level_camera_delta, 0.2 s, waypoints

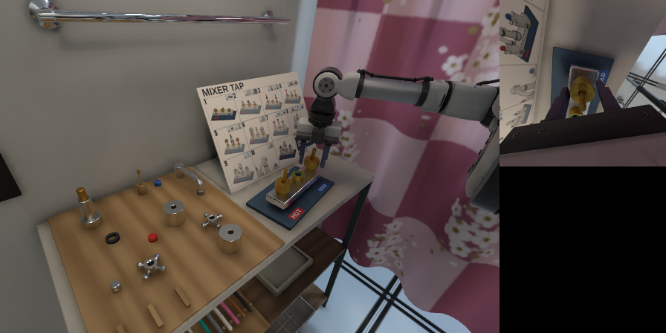R 200 368 635, 0 100 0, 97 0 -25, 50. Base. Camera 451, 3 53 85, 100 -5 0

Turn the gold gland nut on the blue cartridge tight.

R500500500500499500500 B500500500
